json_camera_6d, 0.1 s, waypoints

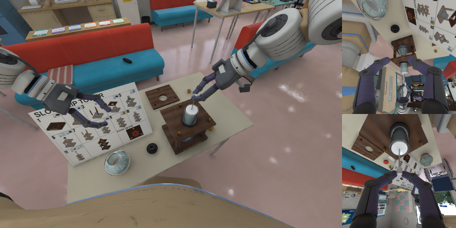R 85 -68 412, -55 35 76, -29 77 -57, 7, tips 0 -11 145, 0 12 146. L -227 6 409, 57 43 70, -10 -81 58, 40, tips 0 28 146, 0 -28 147. Base. Head 4 54. Camera 635, 0 -58 -81
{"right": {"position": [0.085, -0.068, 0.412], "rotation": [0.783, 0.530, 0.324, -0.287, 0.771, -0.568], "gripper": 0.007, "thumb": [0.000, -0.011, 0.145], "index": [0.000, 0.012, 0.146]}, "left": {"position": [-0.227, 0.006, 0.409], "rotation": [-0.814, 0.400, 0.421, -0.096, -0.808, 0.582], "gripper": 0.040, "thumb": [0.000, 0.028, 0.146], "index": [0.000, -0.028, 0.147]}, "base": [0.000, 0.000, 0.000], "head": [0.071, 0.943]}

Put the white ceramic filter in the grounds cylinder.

{"right": {"position": [0.085, -0.048, 0.440], "rotation": [0.783, 0.528, 0.330, -0.287, 0.777, -0.560], "gripper": 0.000, "thumb": [0.000, 0.009, 0.135], "index": [0.000, -0.018, 0.129]}, "left": {"position": [-0.226, 0.006, 0.409], "rotation": [-0.815, 0.401, 0.418, -0.098, -0.807, 0.583], "gripper": 0.040, "thumb": [0.000, 0.029, 0.146], "index": [0.000, -0.028, 0.147]}, "base": [0.000, 0.000, -0.001], "head": [0.063, 0.930]}
